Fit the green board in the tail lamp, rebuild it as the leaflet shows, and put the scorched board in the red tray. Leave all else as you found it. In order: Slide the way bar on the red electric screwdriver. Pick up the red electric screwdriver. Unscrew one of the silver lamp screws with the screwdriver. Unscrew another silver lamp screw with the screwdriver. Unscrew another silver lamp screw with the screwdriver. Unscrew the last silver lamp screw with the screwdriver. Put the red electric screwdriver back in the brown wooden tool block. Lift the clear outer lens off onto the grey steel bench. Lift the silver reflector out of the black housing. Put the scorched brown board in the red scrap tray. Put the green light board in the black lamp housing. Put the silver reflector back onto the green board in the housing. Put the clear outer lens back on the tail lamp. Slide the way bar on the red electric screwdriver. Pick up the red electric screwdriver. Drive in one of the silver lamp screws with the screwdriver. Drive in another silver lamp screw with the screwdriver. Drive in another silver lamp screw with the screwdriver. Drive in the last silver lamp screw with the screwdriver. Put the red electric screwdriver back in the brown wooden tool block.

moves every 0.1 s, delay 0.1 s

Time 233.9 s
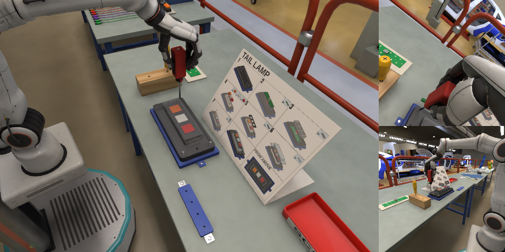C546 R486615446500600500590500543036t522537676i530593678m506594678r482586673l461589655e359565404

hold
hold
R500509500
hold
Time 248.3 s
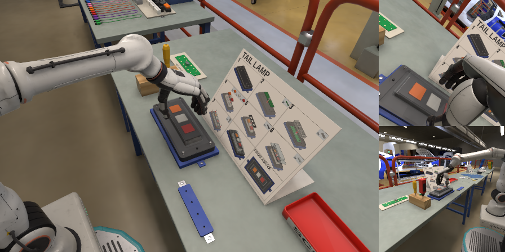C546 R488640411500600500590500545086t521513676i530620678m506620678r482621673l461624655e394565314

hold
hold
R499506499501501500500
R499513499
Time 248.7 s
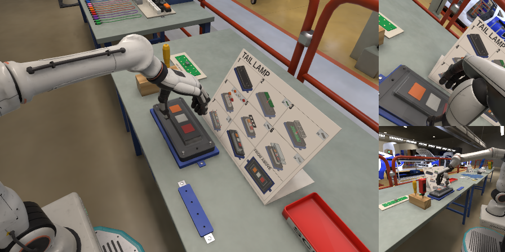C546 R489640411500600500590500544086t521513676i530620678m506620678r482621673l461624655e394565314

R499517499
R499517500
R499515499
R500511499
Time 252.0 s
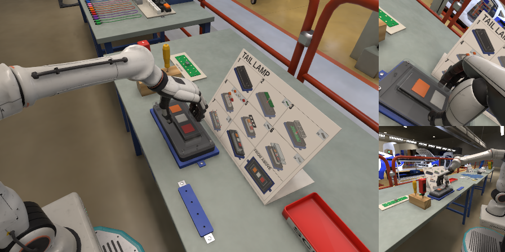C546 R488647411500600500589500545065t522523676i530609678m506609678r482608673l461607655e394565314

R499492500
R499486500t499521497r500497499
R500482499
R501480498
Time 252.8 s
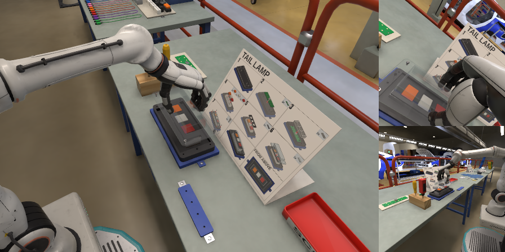C546 R491630407500600501589499545065t521523677i530609678m506609678r482608672l461607655e393565312

R523500455
R523505455
R523506455
R523507454
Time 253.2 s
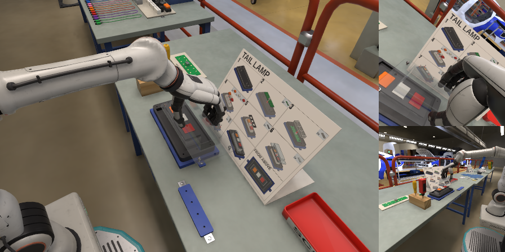C546 R501631388500600501589500546065t521523677i530609678m506609678r482608672l461607655e389565310

R523507455
R523507454
R522507455
R522507455
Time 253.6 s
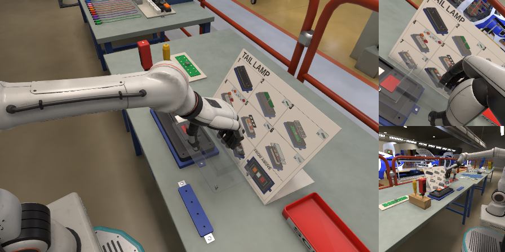C546 R511635368500600501589500546065t521523677i530609678m506609678r482608672l461607655e389565310

R523508455
R523508455
R522510456
R520514459
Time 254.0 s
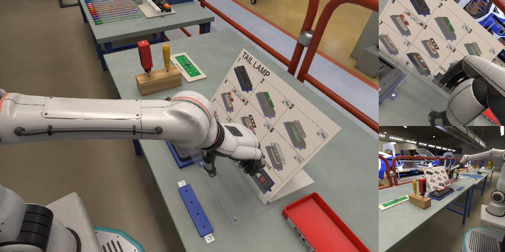C546 R522639349500600501589500546065t521523677i530609678m506609678r482608672l461607655e393565312

R515520469
R510524480
R505525489
R501522495500501500500
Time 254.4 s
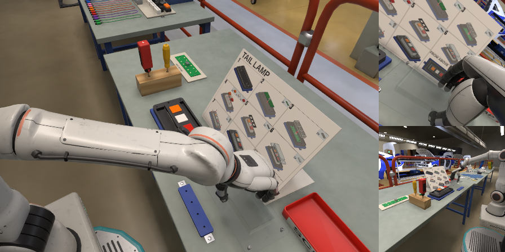C546 R529648337500600501589500546065t521523676i530609678m506609678r482608672l461607655e400565312

R499513498
hold
hold
hold
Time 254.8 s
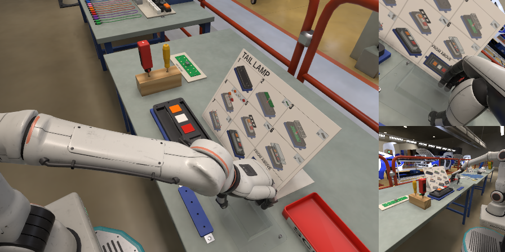C546 R529653336499600501589500545065t521523677i530609678m506609678r482608672l461607655e402566312

R500499500
hold
R500503500
R499509501
R499513501
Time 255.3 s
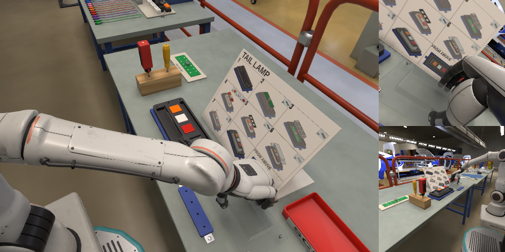C546 R529654336500600501589500545065t521523677i530609678m506609678r482608672l461607655e402566312

R499511501
R500508500499500499500
R499507500
R499504500
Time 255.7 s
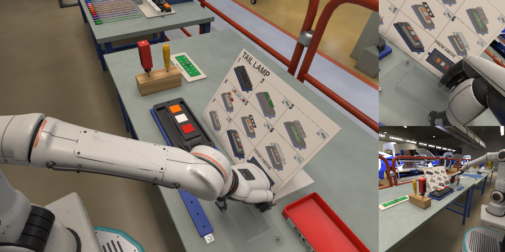C546 R529659336500600500589500545065t521523677i530609678m506609678r482608672l461607655e403566312

R499501500
hold
Rr501498500
hold
R499501500t500510499i500494499m500497499r500499500
Rt500499500i500499500m500499500r499500500
Ri500501500m500501500r499501500l500501500
Rt500499500i500502500m500502500r500502500l500502500
Rt500499500i500502500m500503500r500502500l500503500
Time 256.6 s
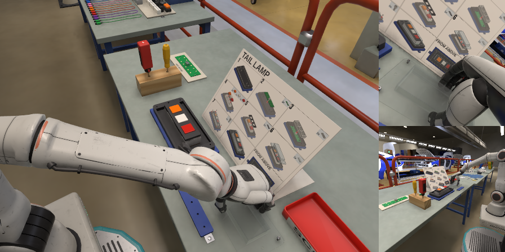C546 R529660336500600500589500545068t521521677i530610678m506610678r482609673l461607655e403566312

Rt500498500i500503500m500503500r500503500l500504500
Rt500492500i500507500m500507500r500508500l500511500
Rt500492500i500508500m500508500r500509500l500514500
hold
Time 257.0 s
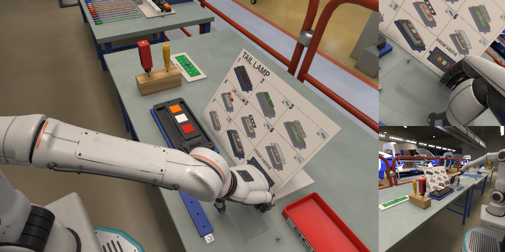C546 R529661336500600500589500545075t521518677i530615678m506614678r482614673l461613656e403566312

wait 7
R499500500
hold
hold
hold
R499493500
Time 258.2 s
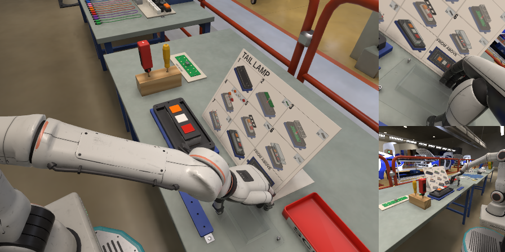C546 R529661336500600500589500545086t521513677i530620678m506620678r482620673l461624655e403566312

R499486500
R500480500
R499477502t500505500i500498500m500497500r500497500l500498500
R493472513t500507500i500496500m500495500r500495500l500496500
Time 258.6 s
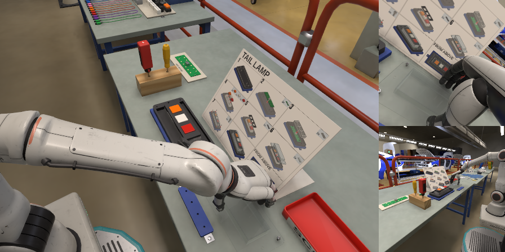C546 R529655337500600500589500545086t521513677i530620678m506620678r482620673l461624655e402566312

R487471525i500496500m500495500
R482479535i500495500m500496500r500496500l500497500
R478489541t500502500i500499500m500499500l500497500
R476493543t501509499i500496499m500497499
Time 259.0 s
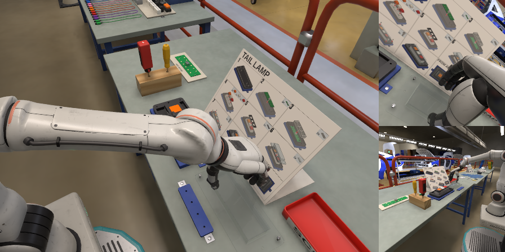C546 R522645348501600500589500545074t521519677i530615678m506615678r482614673l461619655e395565312

R476493544t500502500i500498500m500499500
R476494544t500498500i500499500
R476494544
R477494543
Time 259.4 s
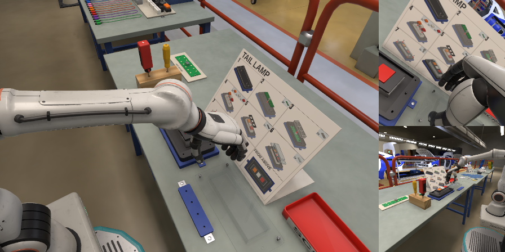C546 R512642368501600499589500545071t521521676i530613678m506613678r482614673l461617655e390565311

R477494544
R477494544
R477494543
R477494542
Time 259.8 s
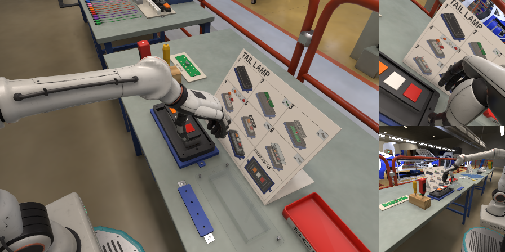C546 R502639387501600499590499544072t521520676i530613678m506614678r482614673l461617655e389565310

R476494543501500501500
R477498541
R479502538
R486509527
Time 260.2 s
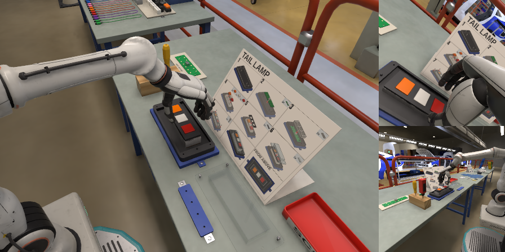C546 R491638405501600499590500544072t521520676i530613678m506614678r482614673l461617655e392565312

R492514515
R497511505
hold
R499500498500500500500
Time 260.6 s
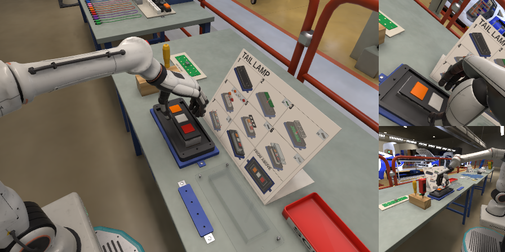C546 R488643412500600500590500544072t521520676i530613678m506614678r482614673l461617655e394565315

R500499498
hold
hold
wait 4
R501507498501500500500
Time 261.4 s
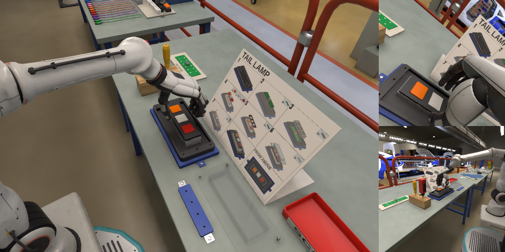C546 R488642411500600499590500544072t521520676i530613678m506614678r482614673l461617655e394565315

R502515497
R502519498
R500519499
R500516499
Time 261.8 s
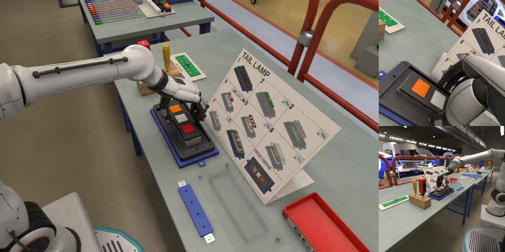C546 R489648411500600500590500544072t521520676i530613678m506614678r482614673l461617655e395565315

R499512498
R500505499
R500501499
hold
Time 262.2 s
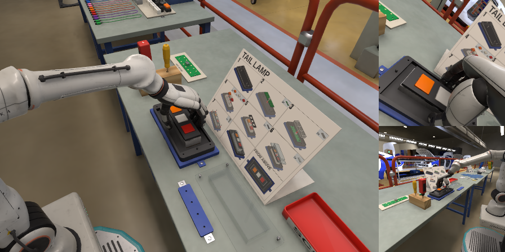C546 R489654411500600500590500544072t521520676i530613678m506613678r482614673l461617655e396565316

Rt500502500i500497500m500497500r500497500l500499500
Rt500505500i500495500m500495500r500495500l500497500
Ri500495500m500495500r500495500l500497500
Rt500504500i500495500m500495500r500495500l500497500
Rt500503500i500495500m500495500r500495500l500497500
